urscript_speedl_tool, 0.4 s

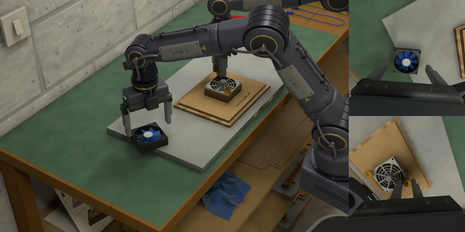R 100 903 1456, 0 100 0, -49 0 87, 25. L -104 912 1207, 0 100 0, 90 0 44, 104. Base. Camera 986, -2 59 81, 100 4 0

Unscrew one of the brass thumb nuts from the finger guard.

speedl(in_tool([0.000, 0.000, 0.000, 0.00, 0.00, -0.01]), a=5) # right
rq_move(255) # right
speedl(in_tool([0.000, 0.000, 0.000, 0.00, 0.00, 0.00]), a=5) # left
rq_move(14) # left
set_base([0.000, 0.000, 0.000])
